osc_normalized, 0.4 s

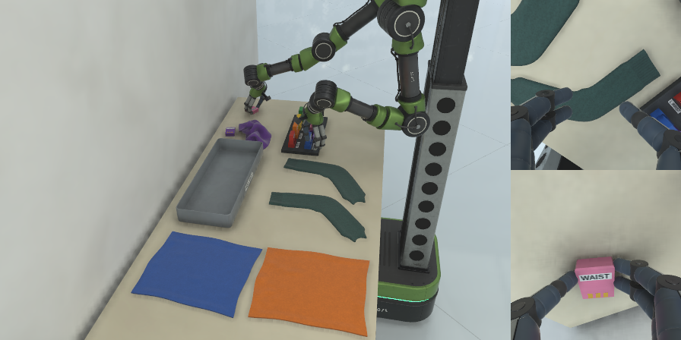R 703 -261 22, 27 -15 -95, 50 87 0, 39, tips 0 -29 146, 12 27 147, -12 27 147. L 345 244 157, 0 0 -100, 64 -77 0, 53, tips 0 36 145, 12 -35 146, -12 -34 146. Base. Camera 151 1810 1080, 22 -80 -55, -97 -23 -4

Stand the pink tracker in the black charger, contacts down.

[0.000, 0.000, 0.000, 0.000, 0.000, 0.000, 0.66, 0.000, 0.100, -0.033, 0.000, -0.080, -0.026, 0.000, -0.080, -0.025, 0.000, 0.000, 0.000, 0.000, 0.000, 0.000, 0.14, 0.000, 0.000, 0.000, 0.000, 0.000, 0.000, 0.000, 0.000, 0.000, 0.000, 0.000, 0.000]
